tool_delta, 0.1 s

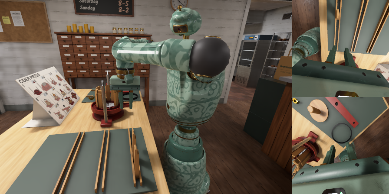R -148 212 1130, 0 100 -1, 49 1 87, 34. L -76 243 534, 0 100 1, -100 0 -5, 26. Base. Camera 442, 1 36 93, 100 -2 0

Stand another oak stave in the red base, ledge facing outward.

R500500500500500500500 L559480506500501491500 B500500500
